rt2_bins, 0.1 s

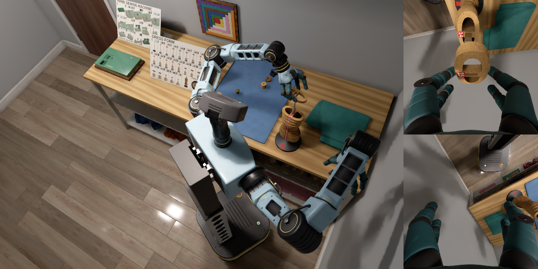R 333 -343 491, 0 0 -100, 0 100 0, 112, tips 19 -66 131, 19 66 131, -19 66 131, -19 -66 131. L 469 63 425, 18 -55 -81, 95 31 0, 49, tips 20 34 132, 19 -30 132, -19 -41 131, -19 41 131. Base. Camera -154 -520 1504, 13 51 -85, 86 -49 -16

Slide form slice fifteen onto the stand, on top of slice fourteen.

0 128 128 128 128 128 128 0 128 128 128 128 128 128 128 128 128 128 128 128 128 128 128 128 128 128 177 128 128 128 128 128 128 128 128 128 128 128 128 128 128 128
